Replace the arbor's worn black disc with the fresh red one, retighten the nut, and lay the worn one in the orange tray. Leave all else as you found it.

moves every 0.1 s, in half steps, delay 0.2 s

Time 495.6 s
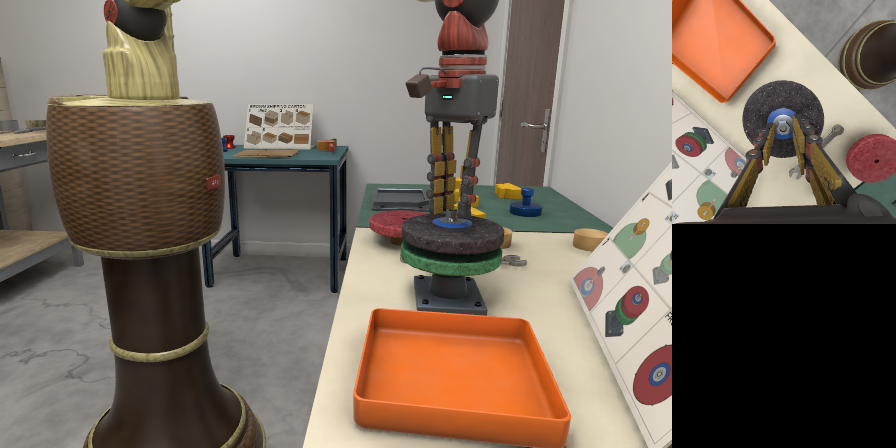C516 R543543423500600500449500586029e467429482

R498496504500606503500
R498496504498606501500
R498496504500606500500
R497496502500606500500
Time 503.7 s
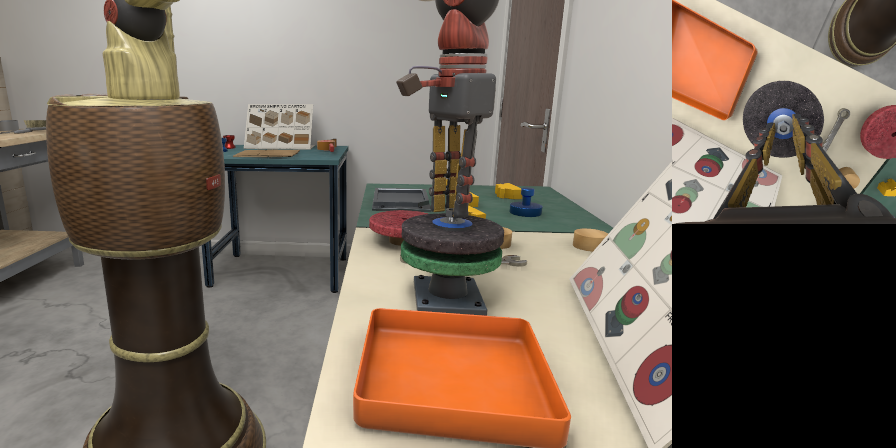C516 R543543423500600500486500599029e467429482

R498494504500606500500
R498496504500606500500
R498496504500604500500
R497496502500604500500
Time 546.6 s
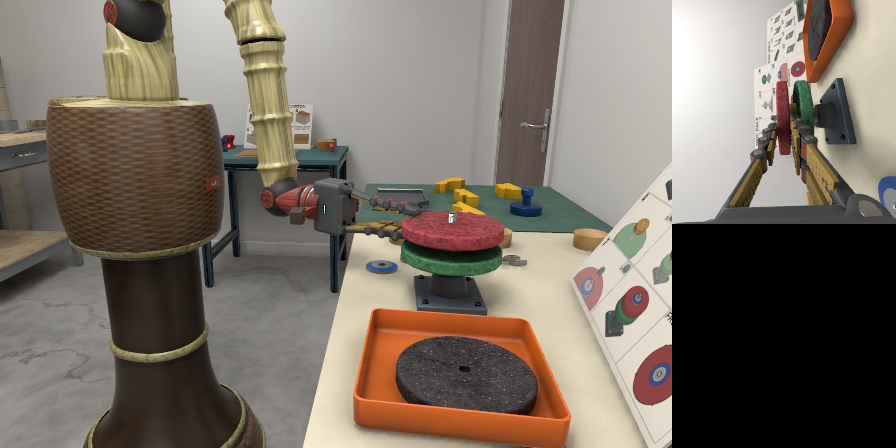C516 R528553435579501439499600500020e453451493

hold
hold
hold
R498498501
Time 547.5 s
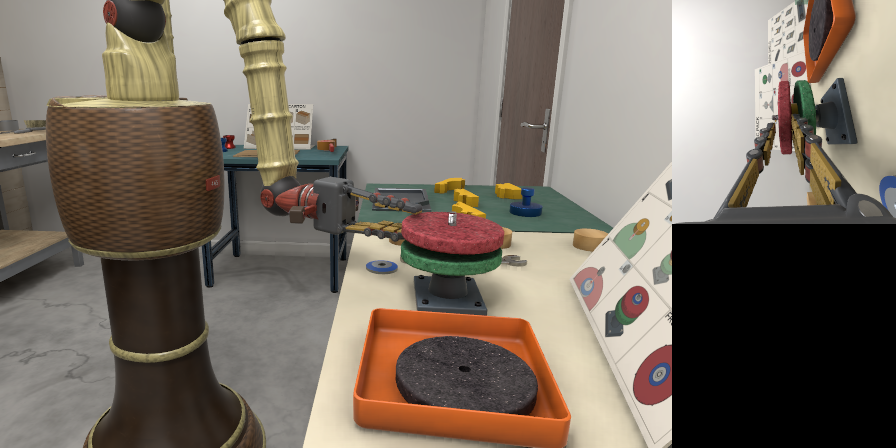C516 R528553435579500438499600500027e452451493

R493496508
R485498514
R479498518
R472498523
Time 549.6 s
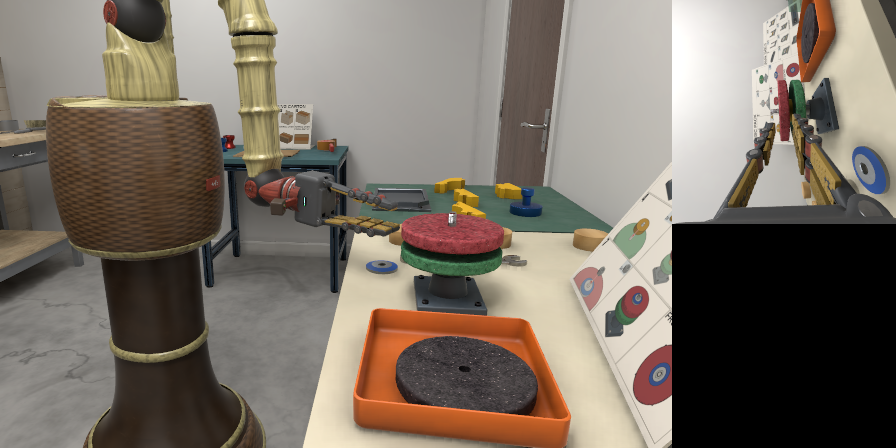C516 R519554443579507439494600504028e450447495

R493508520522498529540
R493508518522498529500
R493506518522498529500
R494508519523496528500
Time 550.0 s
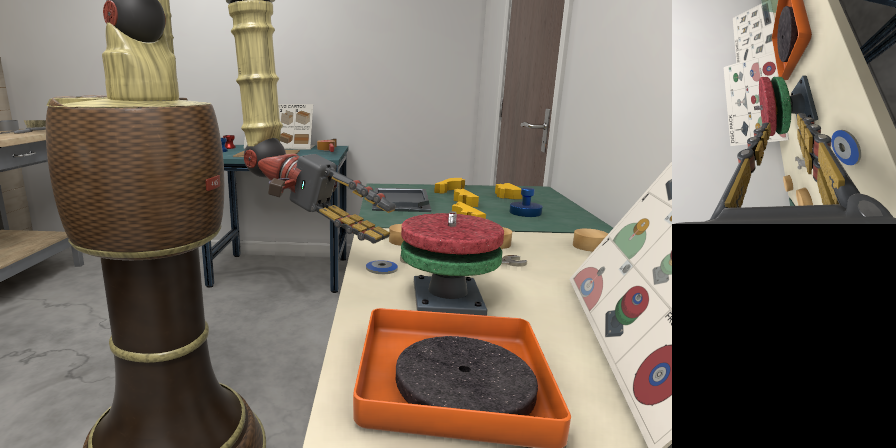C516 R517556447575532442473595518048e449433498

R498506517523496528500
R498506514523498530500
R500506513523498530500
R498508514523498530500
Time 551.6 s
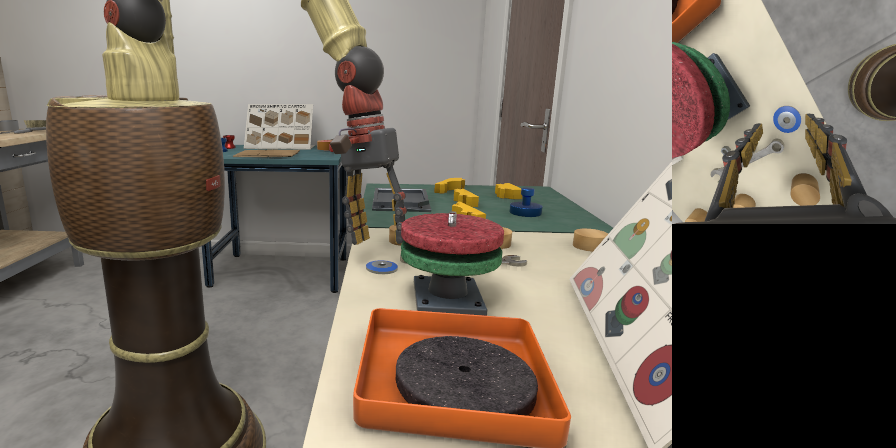C516 R520565456512599493418514555069e457412497

R501524502506500508500
R498516501502500503500
R498504501
hold
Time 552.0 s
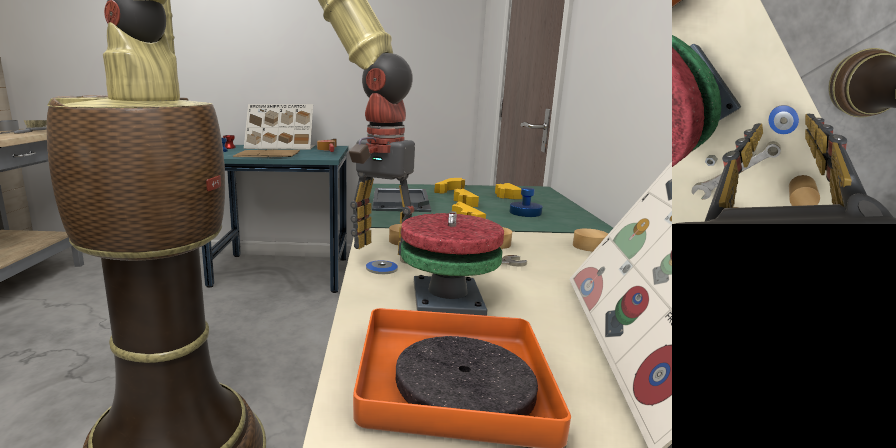C516 R521569456500600500417500556069e463420494

hold
hold
hold
hold
hold
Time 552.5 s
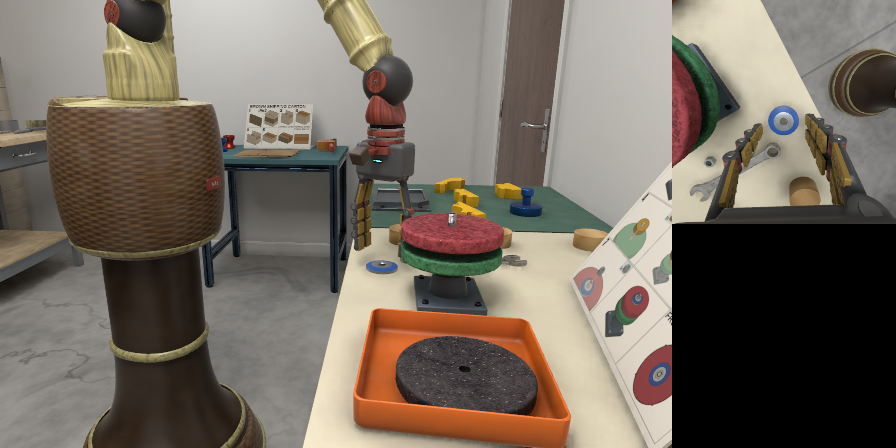C516 R521570456500600500417500556069e463421494

R498514501
R498530501
R498536501
R500526500
R497512502
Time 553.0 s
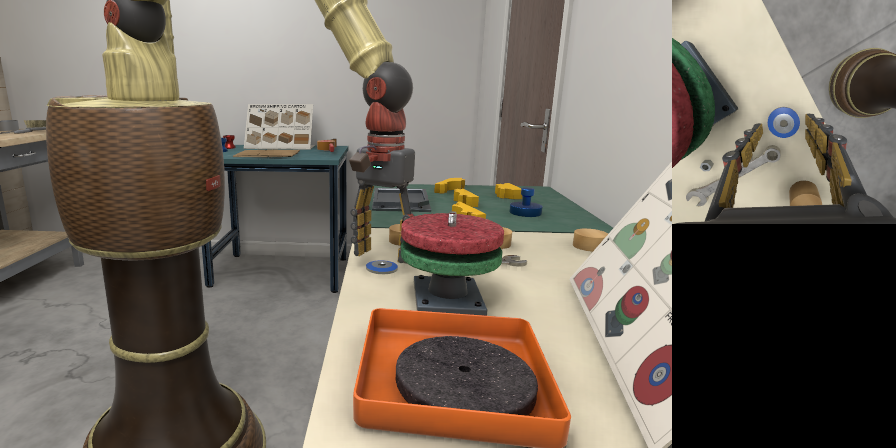C516 R521574456500600500417500556069e464424493

hold
hold
hold
R500498503500500500480
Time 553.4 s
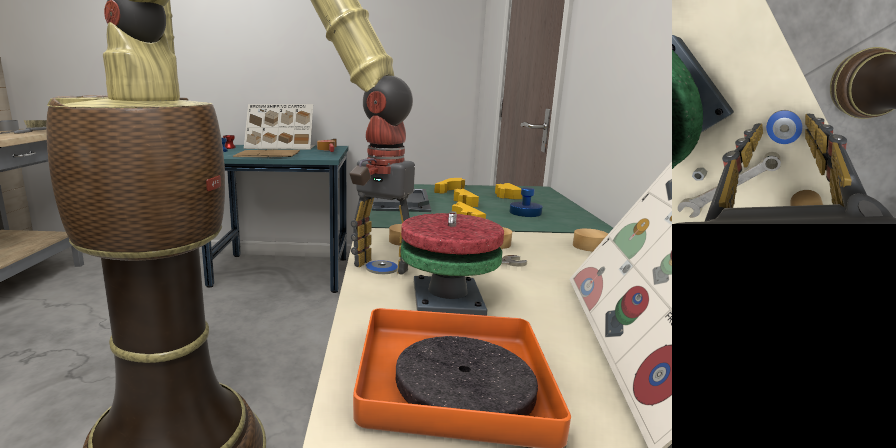C516 R521578456500600500417500556069e465426493

hold
hold
hold
hold
R497498502
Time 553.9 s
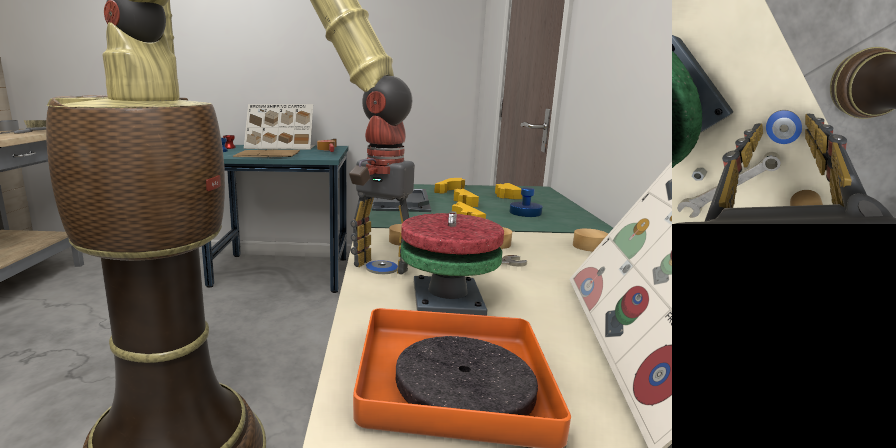C516 R521578456500600500417500556068e465427493

hold
hold
R497496502500500500491
R497480502
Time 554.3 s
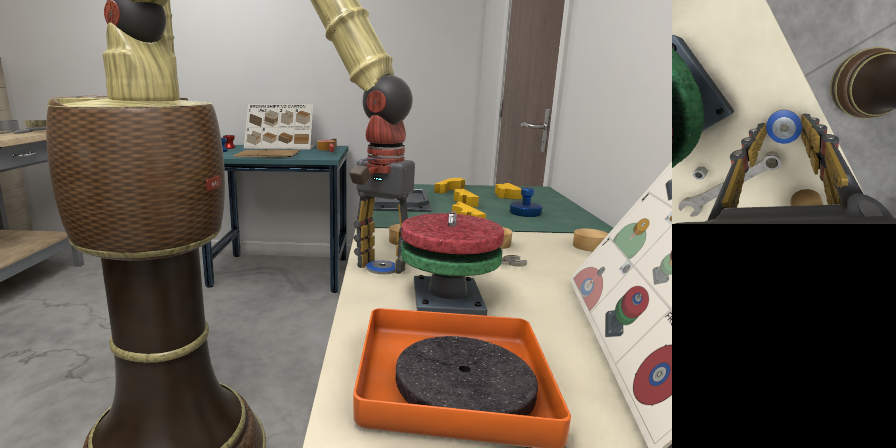C516 R521577456500600500417500556057e465426493

R498456501
R500428500500502500500
R498410501
R497402502501502502500
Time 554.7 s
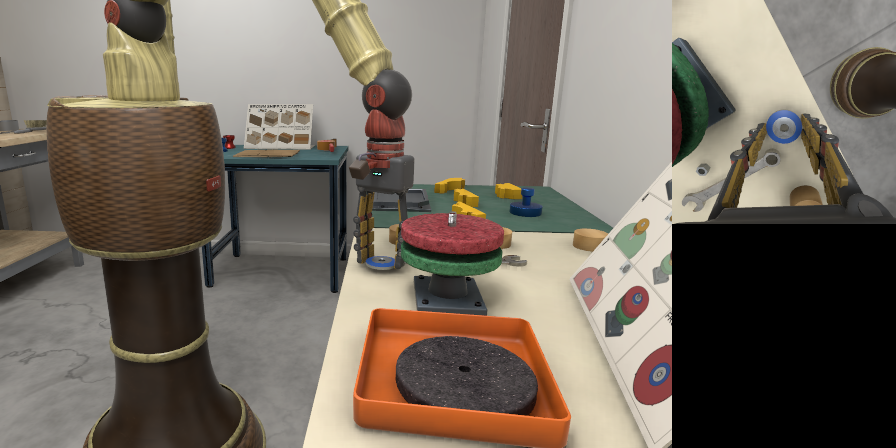C516 R521574456500600500417500556057e464423493

R500398503501502502500
R501396502
R504398495500502500500
R518416474501504502500
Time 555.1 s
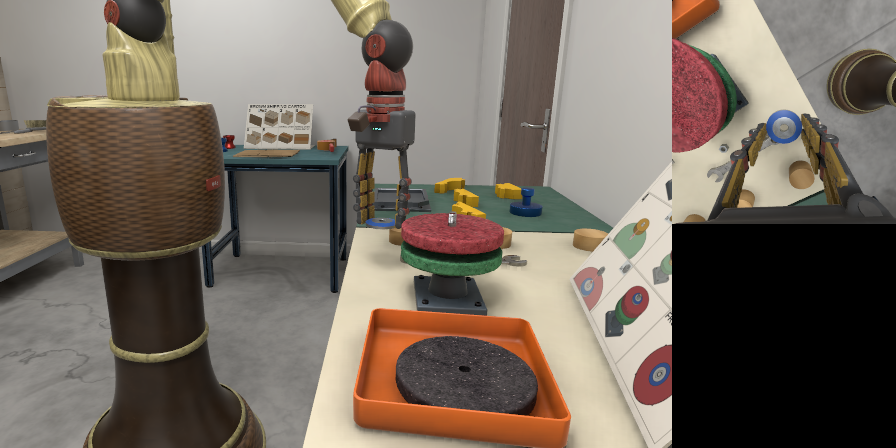C516 R521551456500600500418500557056e457406498

R533436450501504502500
R547466430
R553488420500502500500
R552498419499504498500
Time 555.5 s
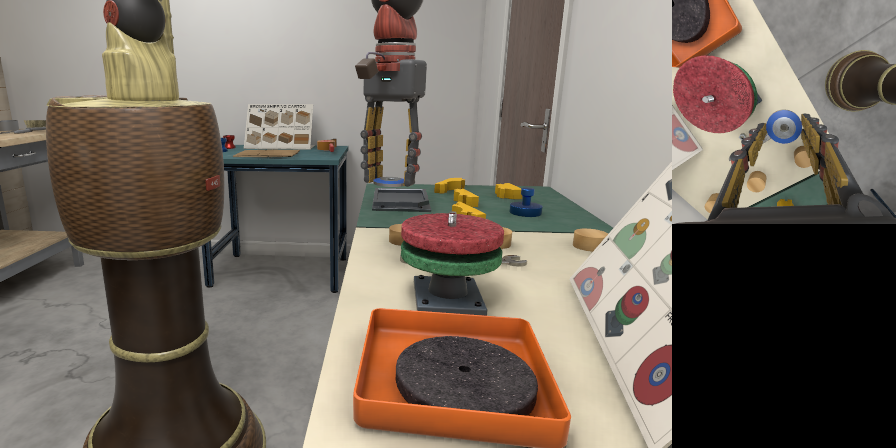C516 R525536451500600500419500559056e456403497

R550496420
R546498428498502497500
R539504438
R524516462497502500500
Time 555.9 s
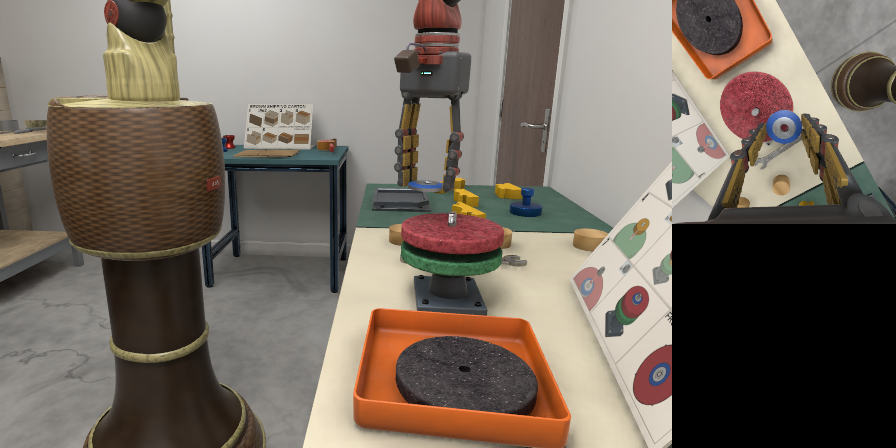C516 R537535432499600501420499560056e462416488

R509522486
R501514502
R498500504
R498496504499500498500
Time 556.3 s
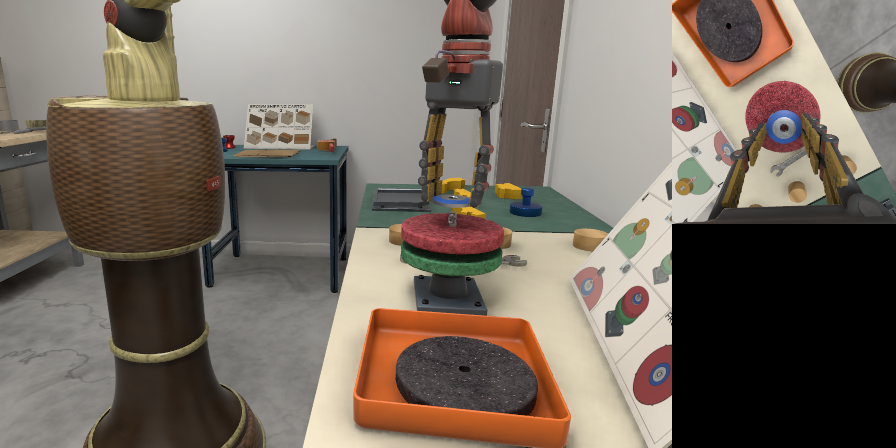C516 R543539423499600501421499562056e466428482

hold
hold
hold
hold
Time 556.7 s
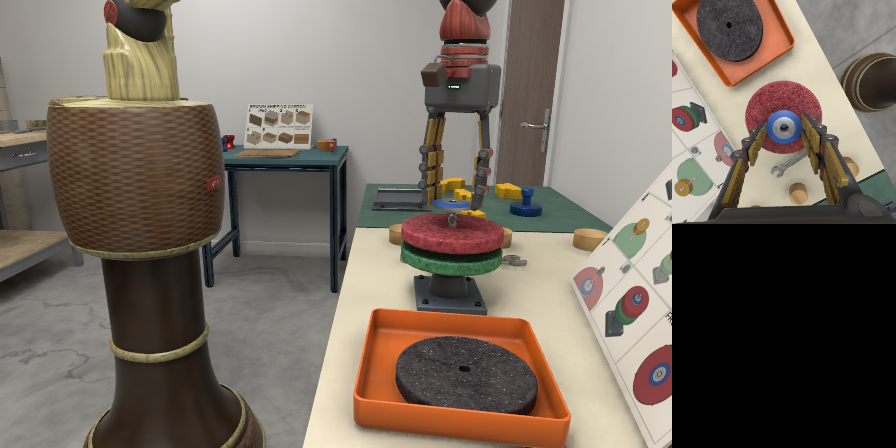C516 R543540423500600500421500562056e466428482

hold
hold
hold
R497494502
R495494504
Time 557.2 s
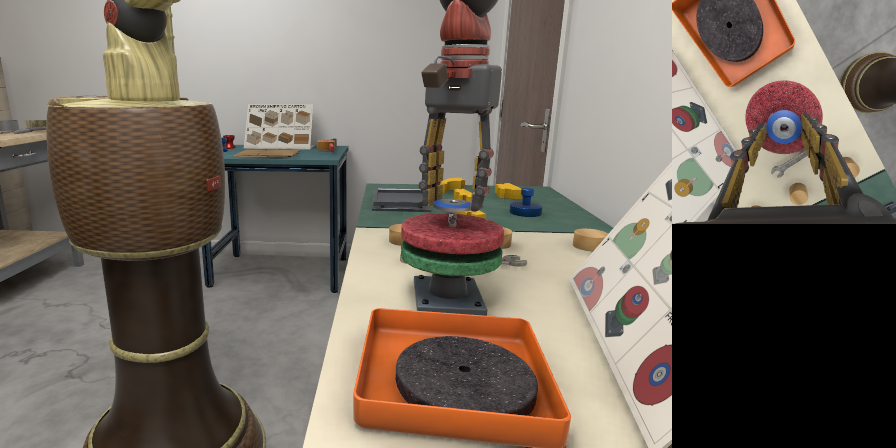C516 R543540423500600500421500562056e466429482

hold
R498494504
hold
hold
R498498504
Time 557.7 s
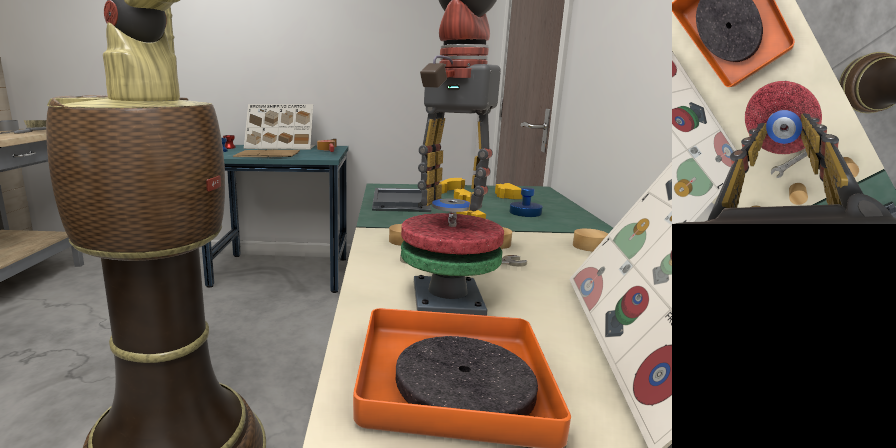C516 R543540423500600500421500562056e466428482

R501502504
R501506504
R500506503
R497506502
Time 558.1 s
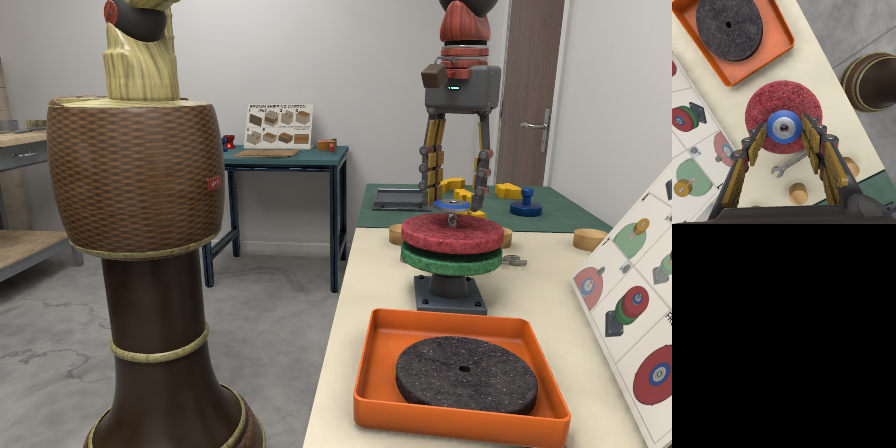C516 R544541423500600500421500562056e467429482

R497506502
R498506504
R498506504
R498506504
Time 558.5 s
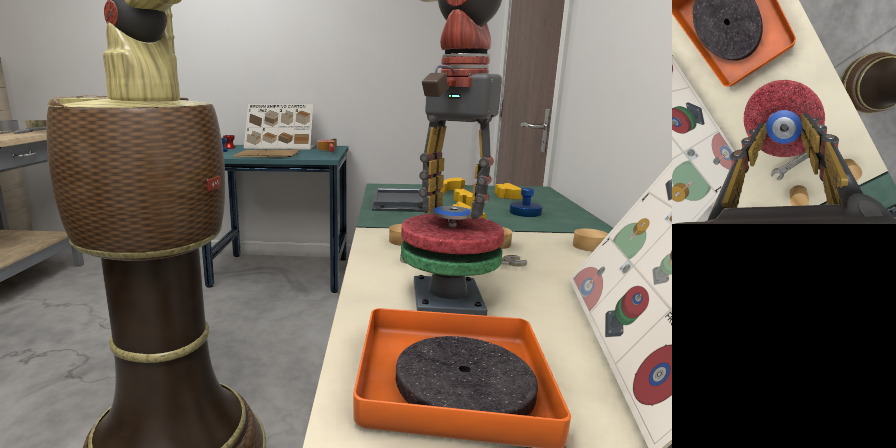C516 R544543423500600500421500562056e467431482

R497506502
R497506502
R498508504
R498504504
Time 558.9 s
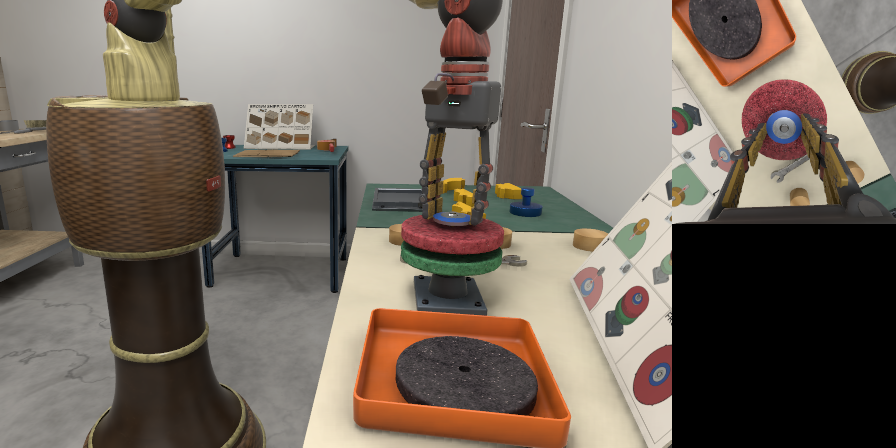C516 R544545423500600500421500562056e467432482

hold
hold
R497498502500500500510
hold
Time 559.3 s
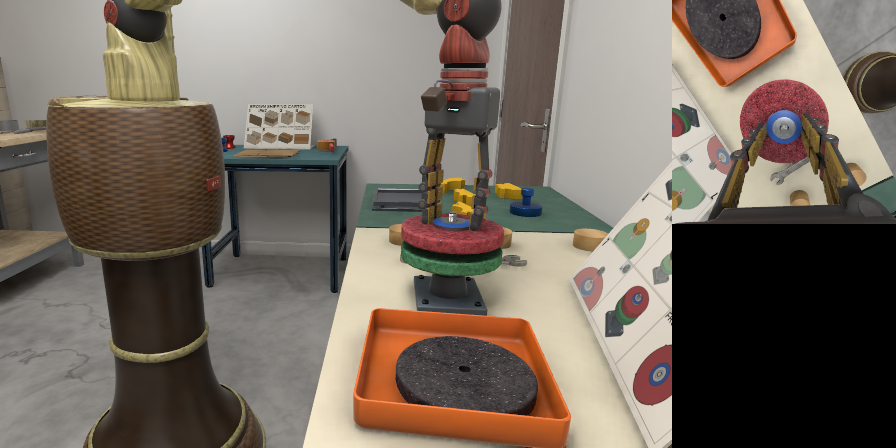C516 R544547423500600500421500561056e467433482

R498496504
hold
hold
hold
hold
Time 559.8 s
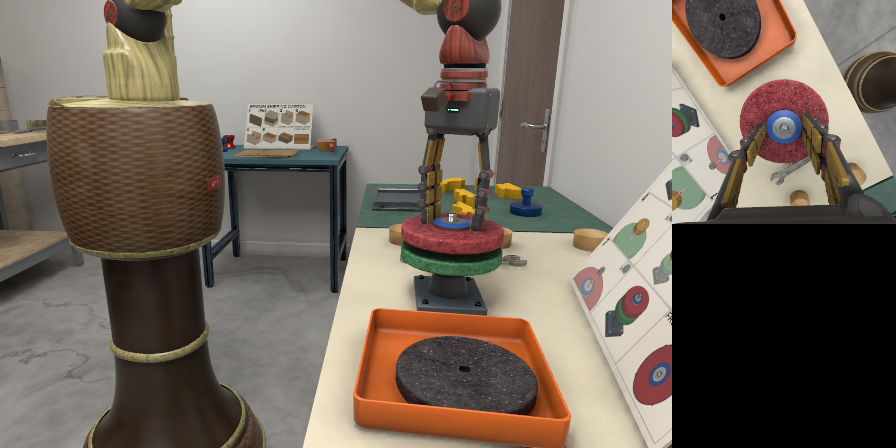C516 R544547423500600500421500562063e467433482

hold
R497484502
R497464502500496500500
R504444512500490500500
R517436530500482500500
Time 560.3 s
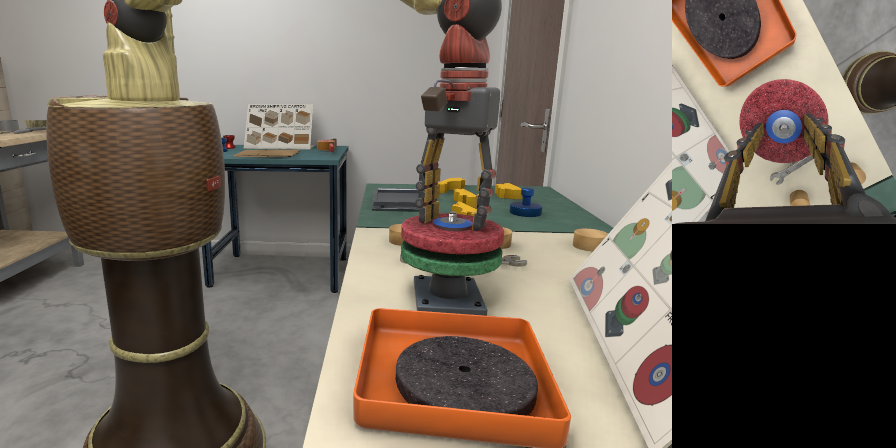C516 R543547423500600500421500562067e467433482

R534448552500478500500
R551474572500476500500
R561494584500476500500
R563500588500478500500
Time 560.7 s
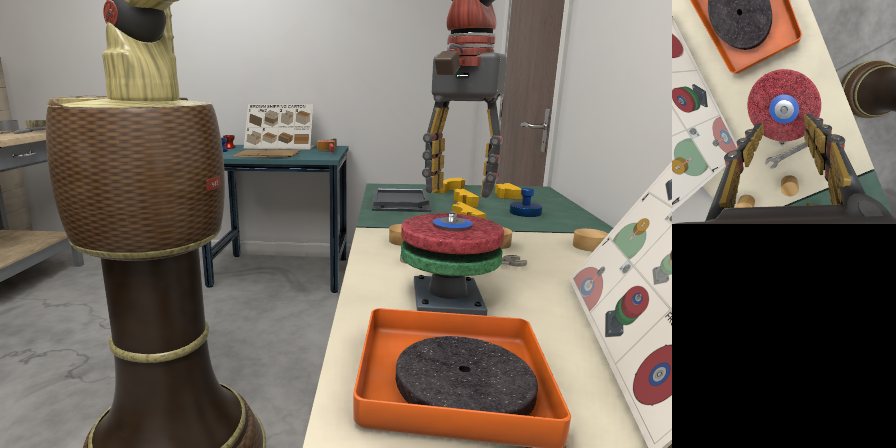C516 R549535431500600500413500550067e469426488

R555514576500476500500
R541544562502474499500
R523576540502474499500
R508594517500474497500
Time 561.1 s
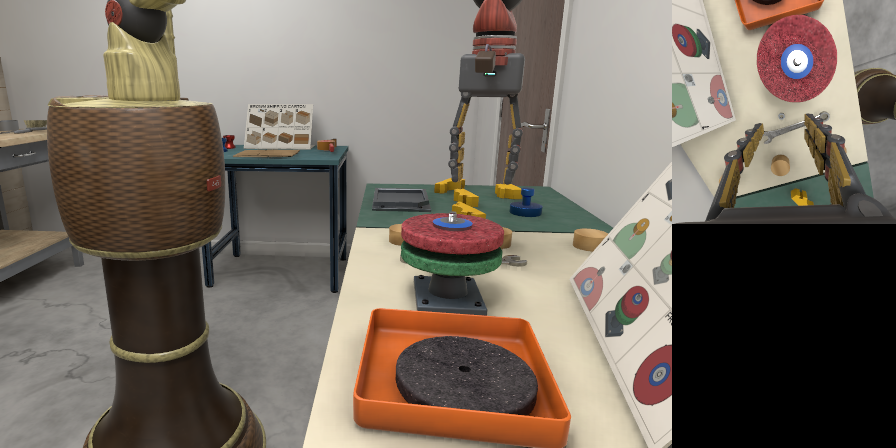C516 R561536446500600500406500535067e475428495

R497600502500476497500
R494594499500480497500
R496578501499484498500
R496554501499488498500
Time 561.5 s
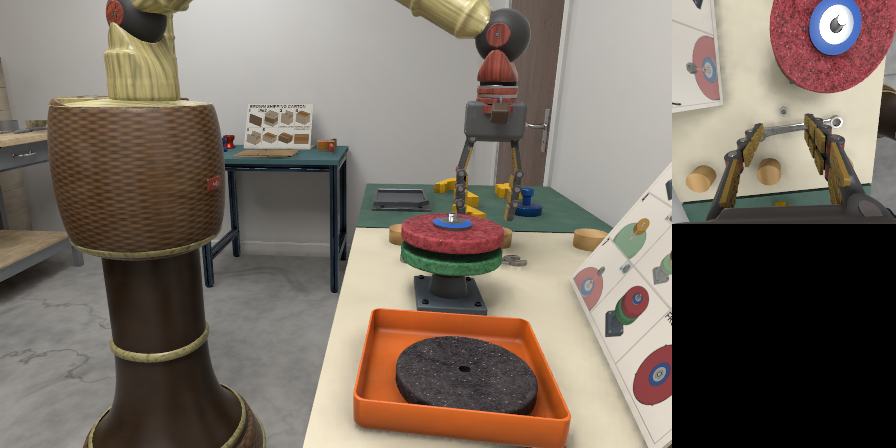C516 R565556452499600500401499516067e480441496

R497530502499492498500
R496510501
hold
hold
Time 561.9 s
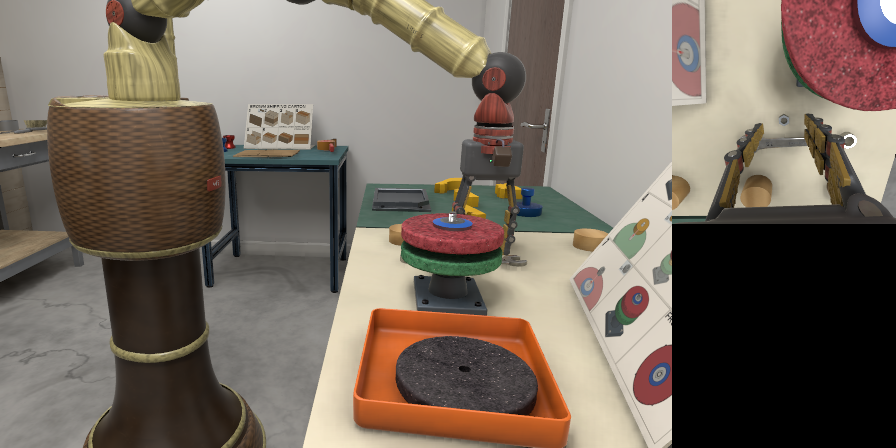C516 R565570452500600500400500506067e481451495

R498496501
hold
hold
hold
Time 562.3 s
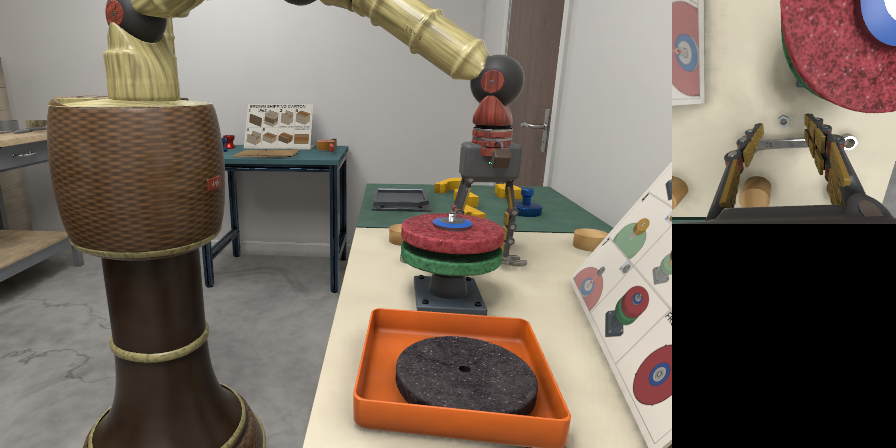C516 R564570451500600500400500506067e481451495

hold
hold
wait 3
R497510500500500500463
R496524498
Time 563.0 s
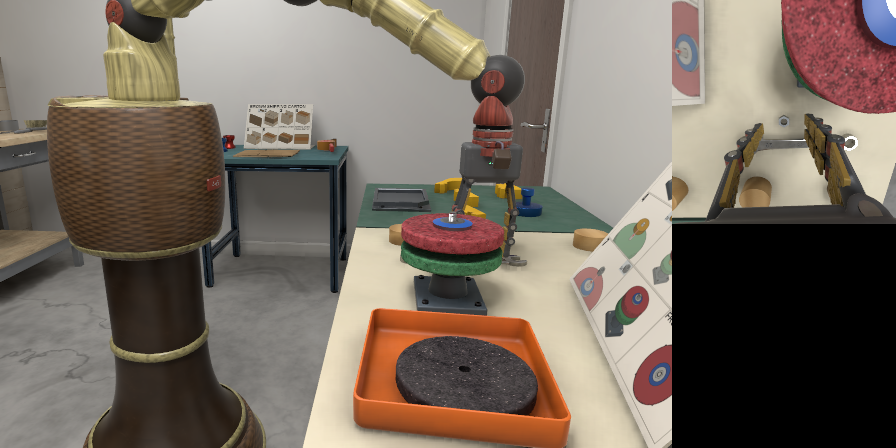C516 R565570451500600500400500506067e481451495

R494530499
R497522500
R497508502
R495500504
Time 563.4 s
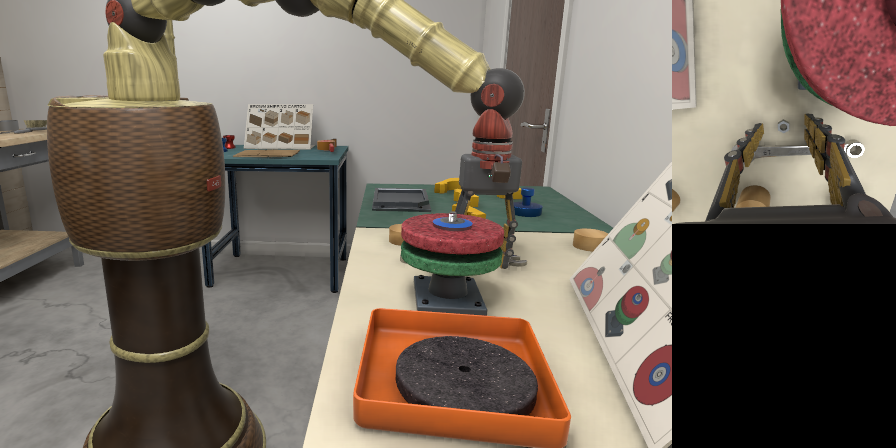C516 R564576451500600500400500506066e481456495

hold
R497496502
hold
hold
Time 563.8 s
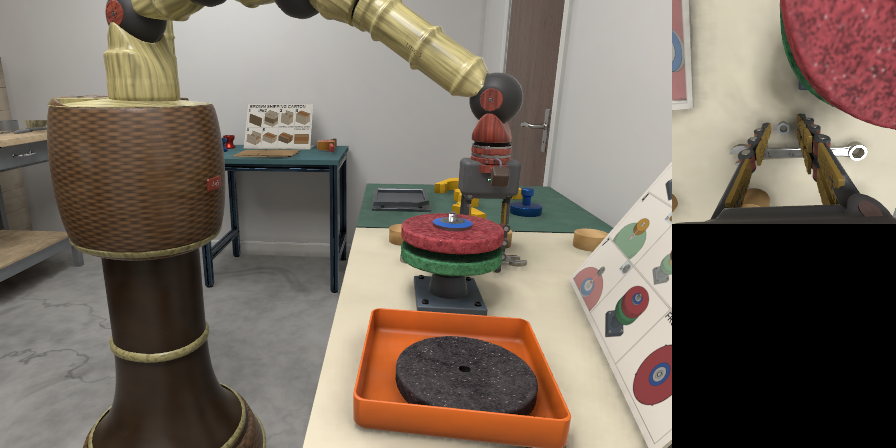C516 R564577451500600500400500506038e481457495

hold
R497496502500500500480
hold
hold
hold
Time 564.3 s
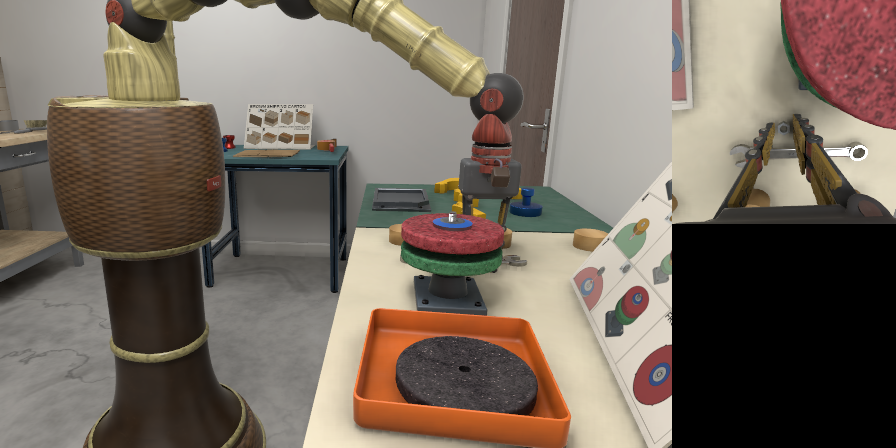C516 R564577451500600500400500506030e482457494

hold
hold
R497494502
hold
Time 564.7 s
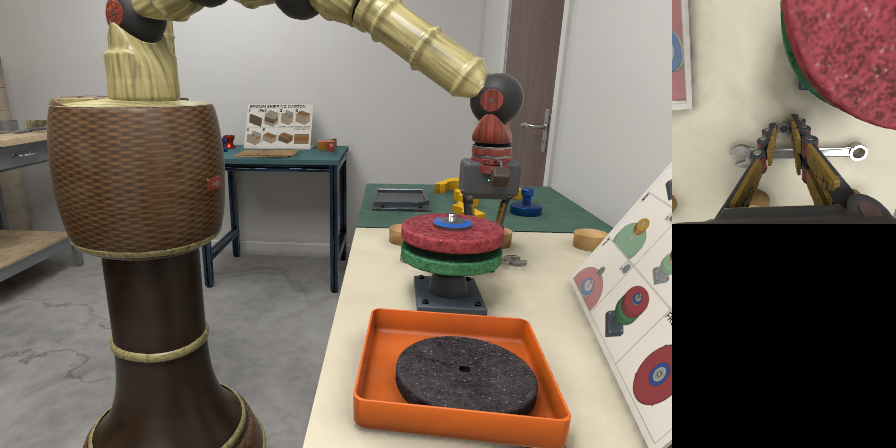C516 R564577451500600500400500506019e482457494

hold
hold
R497484502500496500500
R497464502500492500500
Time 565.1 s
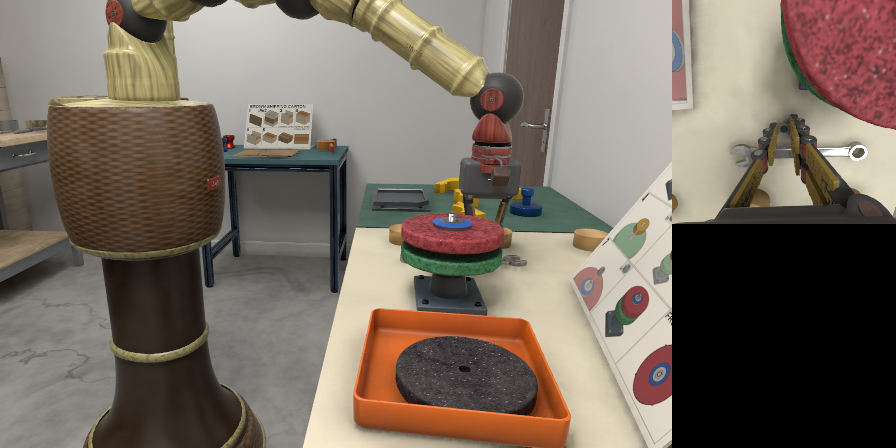C516 R564577451500600500400500506018e482457495

R498436501502486499500
R497412502502478499500
R496398501500474500500
R497392502498474501500
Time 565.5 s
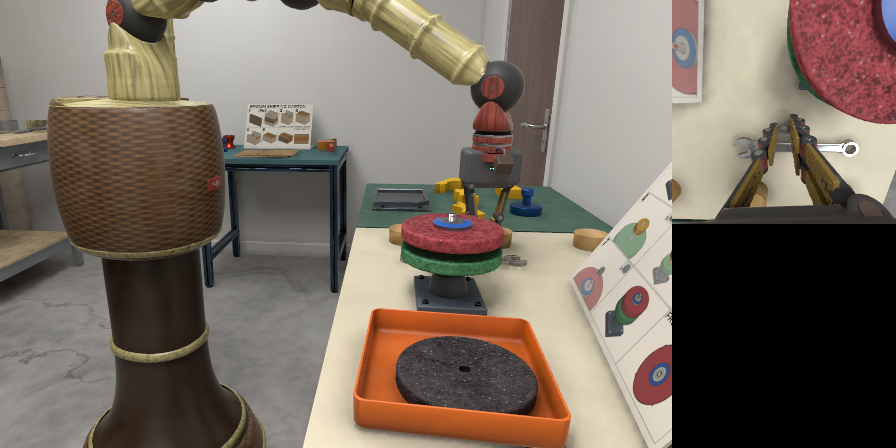C516 R565567451501600500400501498018e480447495

R496392501501472502500
R492392493501470502500
R476412475501468502500
R456444448501468502500
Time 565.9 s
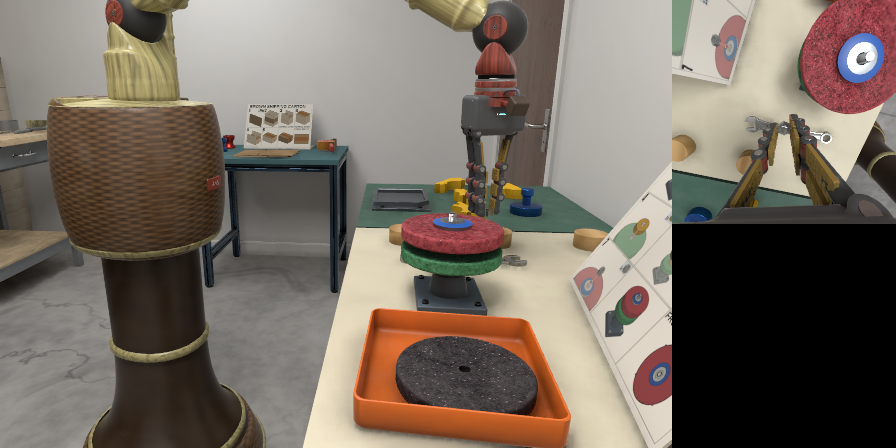C516 R564545450501600500403501477018e477431496

R439474428501470502500
R433490418500472500500
R436498421500472500500
R439500428500474500500
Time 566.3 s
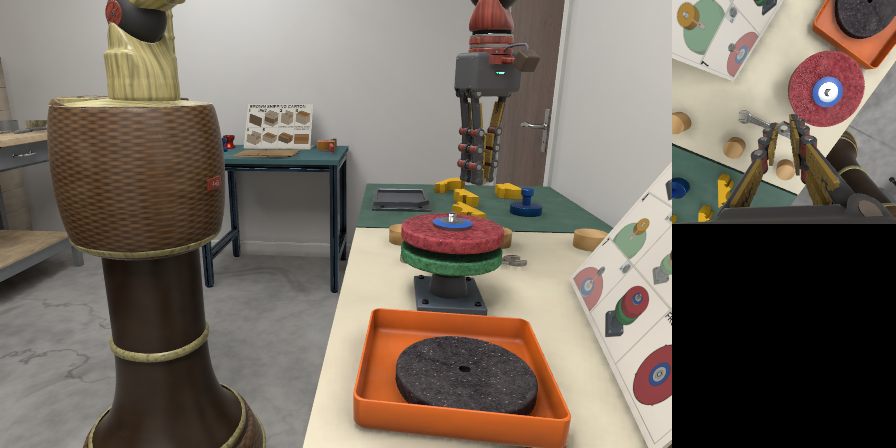C516 R556535440500600500410500457018e472426492

R453508448498478501500
R472522473498482501500
R490524493498488501500
R498512501
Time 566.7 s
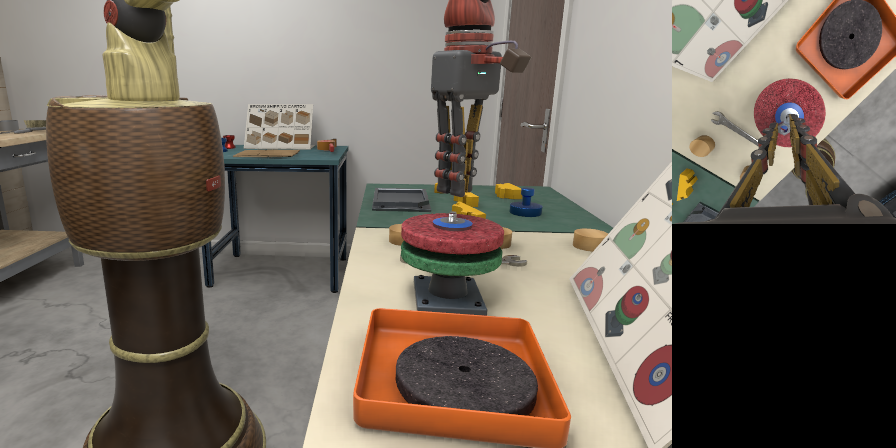C516 R544536424500600501420501440018e466426483

hold
R497494502499500498500
R495494504
hold
